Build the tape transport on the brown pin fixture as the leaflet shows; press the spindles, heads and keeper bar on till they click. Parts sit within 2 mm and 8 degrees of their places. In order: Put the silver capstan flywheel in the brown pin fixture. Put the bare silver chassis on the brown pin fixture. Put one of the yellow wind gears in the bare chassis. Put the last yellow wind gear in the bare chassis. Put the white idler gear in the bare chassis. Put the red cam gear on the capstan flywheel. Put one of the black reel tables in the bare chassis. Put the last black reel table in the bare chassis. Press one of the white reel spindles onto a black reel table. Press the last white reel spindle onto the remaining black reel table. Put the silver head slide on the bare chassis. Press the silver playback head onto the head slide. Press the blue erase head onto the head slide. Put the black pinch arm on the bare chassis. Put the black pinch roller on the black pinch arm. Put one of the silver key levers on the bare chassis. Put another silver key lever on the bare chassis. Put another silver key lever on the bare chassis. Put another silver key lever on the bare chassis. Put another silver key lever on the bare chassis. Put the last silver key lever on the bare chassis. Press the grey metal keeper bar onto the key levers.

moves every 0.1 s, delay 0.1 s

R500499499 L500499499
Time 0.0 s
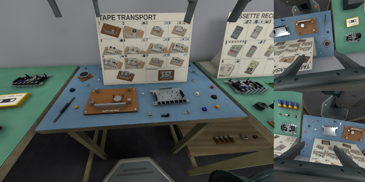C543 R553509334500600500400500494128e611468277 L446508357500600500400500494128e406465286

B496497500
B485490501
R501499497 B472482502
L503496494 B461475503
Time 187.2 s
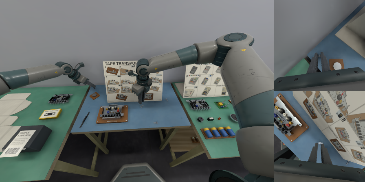C544 R507625350500600499572501570014e587532337 L407630400526588539583500444013e355551297

R501519499
R501512499
hold
hold
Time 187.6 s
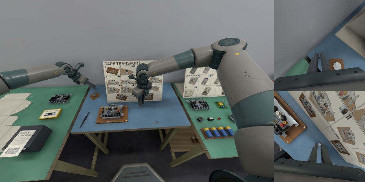C543 R507630350500600500572500569014e587535338 L407630400526588539583500444013e355551297

hold
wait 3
R500504499
R500508499500500500495
R500511499
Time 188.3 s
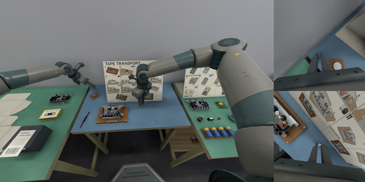C543 R507631350500600500572500569012e586536338 L407630400526588539583500444013e355551297

R500510500
hold
hold
hold
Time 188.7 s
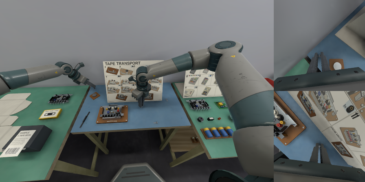C543 R506634350500600500572500569009e586538338 L407630400526588539583500444013e355551297

R502500499501500500492
hold
hold
hold
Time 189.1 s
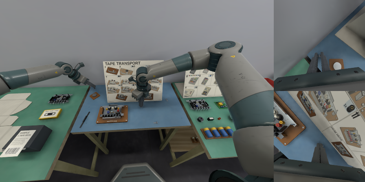C543 R507635350500600500572500569001e586538338 L407630400526588539583500444013e355551297

hold
hold
R501488499
R500476499
R497464497500499500500
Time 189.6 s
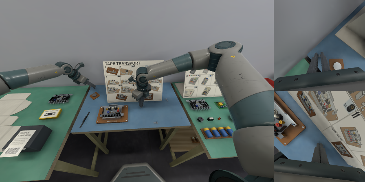C544 R507633350500600500572500569001e586536338 L407630400526588539583500444013e355551297

R492461494500496500500e495475497
R477467485500488500500
R461477476500479500500
R447488469499472500500
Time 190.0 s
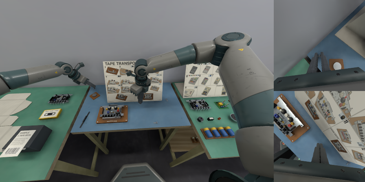C543 R504622348500600501568500573001e584529337 L407630400526588539583500444013e355551297

R441494465499469500500
R439497464500468500500
R440498463500468500500e435501503
R441498464500469500500e436502500
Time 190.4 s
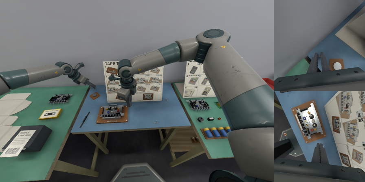C543 R481619336500600500534500594001e560529340 L407630400526588539583500444013e355551297

R446499467500471501500
R456501473500476501500
R469504480500483501500
R483509488500490501500
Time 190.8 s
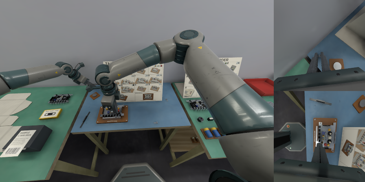C543 R465619326501600500504500600001e545530340 L407630400526588539583500444013e355551297

R493513494
R499510498
hold
R501501499
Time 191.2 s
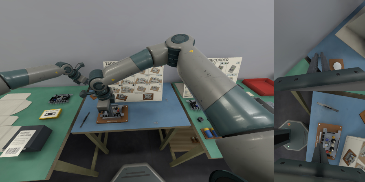C543 R460623324500600500495500600001e540533340 L407630400526588539583500444013e355551297

hold
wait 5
R501500500
R501502500
R501504500
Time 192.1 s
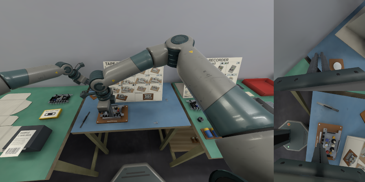C543 R460623324500600500496500600001e540533340 L407630400526588539583500444013e355551297

R501505499
R501506499
R501505499
hold
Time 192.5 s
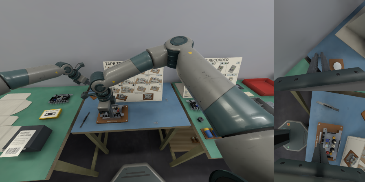C543 R460625324500600500496500600001e540534340 L407630400526588539583500444013e355551297

hold
hold
R501499499500500500510
R501499499500500500507
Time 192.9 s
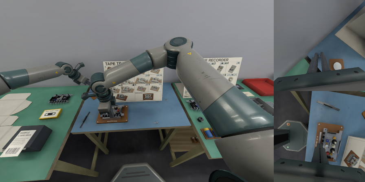C543 R460626324500600500496500600003e540535340 L407630400526588539583500444013e355551297

hold
hold
hold
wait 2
R502488499
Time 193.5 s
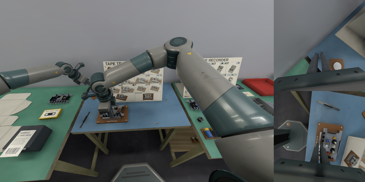C543 R460626324500600500496500600006e540535340 L407630400526588539583500444013e355551297

R506477499500497500503
R522474498500487500500
R541480495500474500503
R558489494500464500500
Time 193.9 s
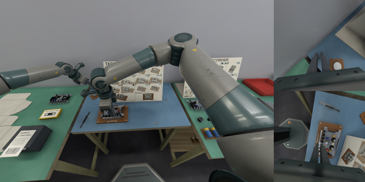C543 R464620323500600500487500599009e543531340 L407630400526588539583500444013e355551297

R566495493500459500500e561497502
R569498493499458500500e565500499
R569499492499457499503e566501496
R570500492499457499500e567503492
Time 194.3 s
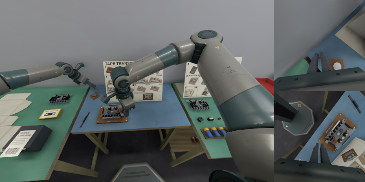C543 R489618321499600500437499578012e569529340 L407630400526588539583500444013e355551297

R570500492500457499500
R570500493500457499500
R569500492500457499503
R566503493499459499500e567507476
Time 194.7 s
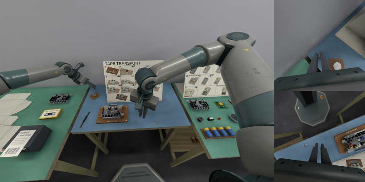C543 R510618319499600501409499542015e587530337 L407630400526588539583500444013e355551297

R559507493499463499500e561508475
R544514495500472499500
R528520496500482499500
R514522498
